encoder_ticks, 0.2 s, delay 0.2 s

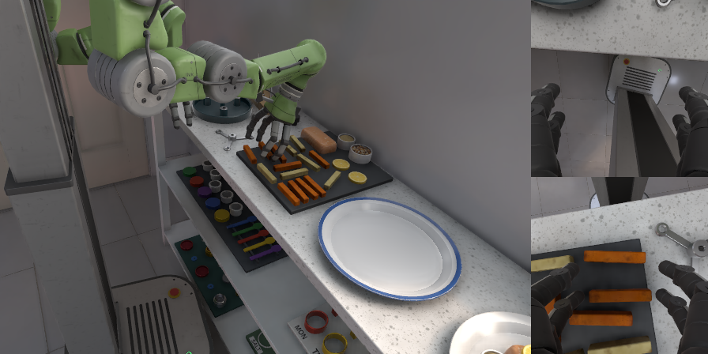R joints -26 -6 75 22 132 147 58, 389 5 40, -41 -1 -91, -3 100 0, 88, tips 18 -52 147, 18 52 147, -18 52 147, -18 -52 147. L joints -5 -62 33 138 125 141 -126, 184 189 70, 0 0 -100, 22 -98 0, 126, tips 18 74 147, 18 -74 147, -18 -74 147, -18 74 147. Torso joints 810. Base. Camera 30 -806 565, 35 74 -58, 93 -37 9
1747,1981,2898,2295,3545,3717,2707,88,18,-52,147,18,52,147,-18,52,147,-18,-52,147,1986,1344,2426,3620,3474,3649,610,126,18,74,147,18,-74,147,-18,-74,147,-18,74,147,810,0,0,2048

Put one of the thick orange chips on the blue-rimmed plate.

1746,1990,2885,2297,3550,3711,2711,63,18,-39,147,18,39,147,-18,39,147,-18,-39,147,1986,1344,2426,3620,3474,3649,610,126,18,74,147,18,-74,147,-18,-74,147,-18,74,147,810,0,0,2048
